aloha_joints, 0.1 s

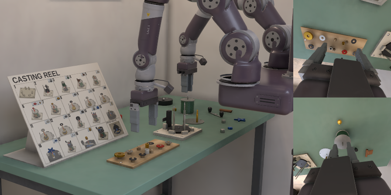R joints 13 42 21 80 0 38 -13, 503 -291 961, -1 1 -100, 0 -100 -1, 30. L joints 12 30 22 118 0 10 -12, 362 251 938, 0 0 -100, 0 -100 0, 94. Torso joints 794. Base. Camera -470 1462 1348, 55 -81 -21, -83 -56 1
[0.206, 0.532, 0.378, 2.065, -0.001, 0.167, -0.205, 1.00, 0.229, 0.728, 0.358, 1.400, 0.006, 0.665, -0.231, 0.32, 0.794, 0.000, 0.000, 0.000]

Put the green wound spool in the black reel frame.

[0.206, 0.532, 0.378, 2.065, -0.001, 0.167, -0.205, 1.00, 0.229, 0.729, 0.361, 1.401, 0.006, 0.658, -0.231, 0.32, 0.794, 0.000, 0.000, 0.000]
